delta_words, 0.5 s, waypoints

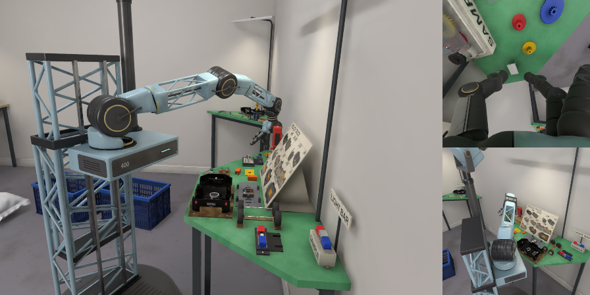R 323 488 1766, 12 95 28, -91 -1 41, 32, tips 0 -29 176, 30 122 159, 0 26 178, -30 125 157. Camera 545, 1 28 96, 100 -2 0

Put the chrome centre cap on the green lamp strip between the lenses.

R right 8 down 7 tipaway 0 open 1t500499500i500503497m500499500r500500500
